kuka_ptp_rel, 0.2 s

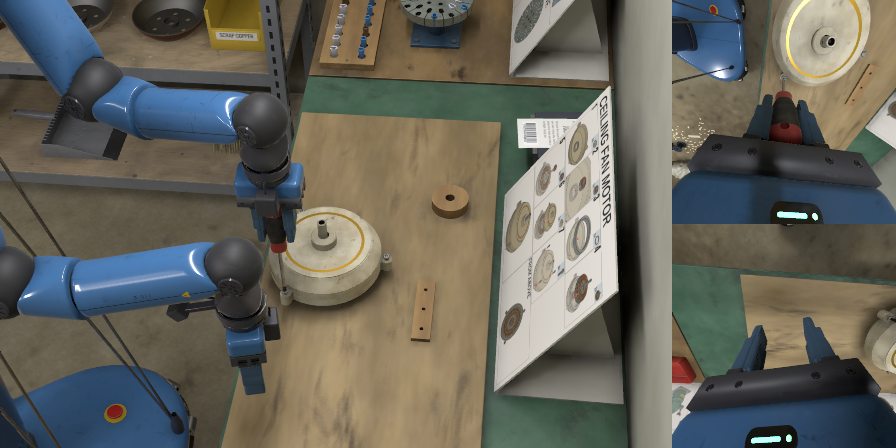R joints 2 9 95 0 -104 -11, 489 -230 139, 0 0 -100, -15 99 0, 52. L joints -29 24 85 0 -109 -65, 512 -19 199, 0 0 -100, 100 -6 0, 33. Torso joints 828. Base. Camera 717 -1154 1436, -7 68 -73, 100 4 -6

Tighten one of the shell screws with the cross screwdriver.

L: PTP_REL {A1 -0.02, A2 -0.12, A3 0.17, A4 0.02, A5 0.06, A6 -25.34}
L: GRIP(0.0)
